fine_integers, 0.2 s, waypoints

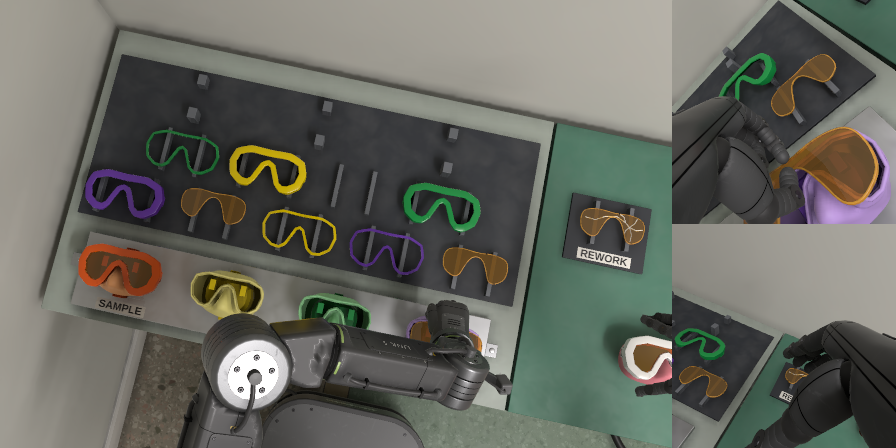R 483 -319 293, -1 46 -89, 100 3 0, 81, tips 12 -9 104, 18 87 105, 3 88 106, -10 88 102, -23 85 88. L 463 -85 97, -20 0 -98, -98 -1 20, 1, tips 15 -29 90, 16 -47 92, 5 -38 56, -8 -35 49, -18 -34 45. Base. Camera 446 114 1146, 14 2 -99, 21 -98 1
48291,-31896,29251,-19276,-19786,-4638,8060,1227,-870,10380,1761,8714,10492,332,8773,10553,-1041,8821,10228,-2313,8460,8756,46297,-8475,9680,21312,-21043,-2162,96,1455,-2863,8999,1555,-4683,9180,539,-3755,5559,-847,-3493,4930,-1802,-3422,4469,0,0,0

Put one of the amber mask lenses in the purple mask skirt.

48287,-31921,29243,-19279,-19789,-4635,8060,1213,-866,10354,1751,8646,10471,337,8789,10551,-1034,8856,10228,-2346,8630,8653,46415,-8445,8864,21455,-20972,-2342,0,1481,-3162,8897,1595,-4402,9058,539,-3652,5660,-848,-3494,5033,-1768,-3421,4469,-2,2,-1
